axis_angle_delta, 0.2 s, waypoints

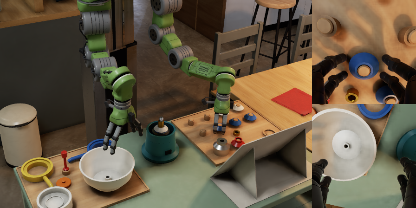R 493 -368 184, 0 0 -100, -14 99 0, 126, tips 18 -74 147, 18 74 147, -18 74 147, -18 -74 147. L 513 154 27, 0 0 -100, -64 77 0, 63, tips 19 39 147, 18 -39 147, -18 -39 146, -18 39 147. Base. Camera 1540 -1131 1144, -64 56 -53, 65 76 2

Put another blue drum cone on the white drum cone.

right position: 0.0 0.0 0.0
left position: 0.0 0.0 -0.1; rotation: 0.22 -0.97 0.09 0.4; gripper: 6.3; thumb: 0.0 0.0 0.0; index: 0.0 0.0 0.0; middle: 0.0 0.0 0.0; ring: 0.0 0.0 0.0
base: 0.0 0.0 0.0
